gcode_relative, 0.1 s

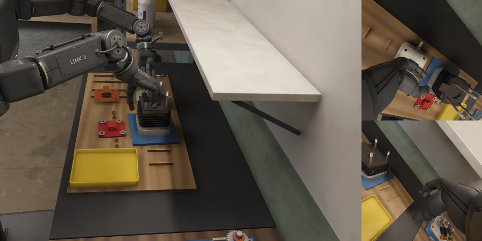R 490 -282 284, 0 0 -100, 98 20 0, 47, tips 13 10 104, 20 68 106, 6 69 105, -8 34 55, -18 33 50. L 578 156 152, -17 -93 -32, -32 -26 91, 22, tips 12 -22 104, 20 -56 106, 5 -56 105, -8 -34 55, -18 -33 50. Base. Camera 370 -1063 751, 24 81 -54, 97 -22 10

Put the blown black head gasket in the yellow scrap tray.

T1 G91 G1 X0.0 Y0.0 Z0.0 A0.0 B0.0 C0.0 S47.0
T2 G91 G1 X-0.9 Y-5.8 Z-3.8 A-2.0 B2.3 C2.3 S21.9
